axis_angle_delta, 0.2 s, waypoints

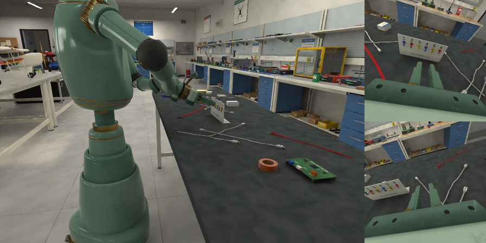R 497 -223 138, 91 -2 -41, -2 -100 0, 19. L 458 -26 117, 91 -2 -40, -1 -100 1, 19. Base. Camera 165 -1189 354, 19 94 -29, 98 -20 0

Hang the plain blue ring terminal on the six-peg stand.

done
